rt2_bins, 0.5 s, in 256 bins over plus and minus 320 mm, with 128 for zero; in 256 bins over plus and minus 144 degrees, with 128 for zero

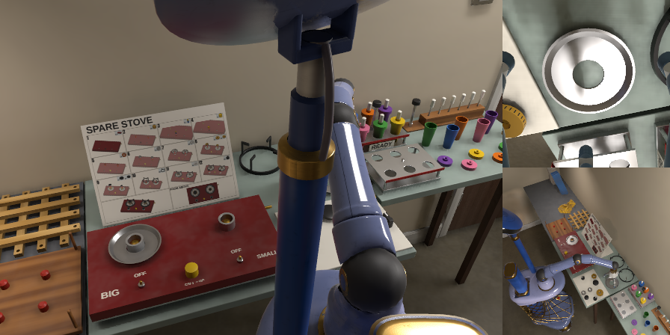R 683 -32 87, -1 0 -100, 89 -46 -1, 142, tips 0 -82 147, 71 41 147, -71 41 147. Base. Camera -416 198 948, 78 2 -63, 2 -100 -1

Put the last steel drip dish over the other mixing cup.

0 129 126 127 128 128 128 0 128 128 128 128 128 128 128 128 128 128 128 128
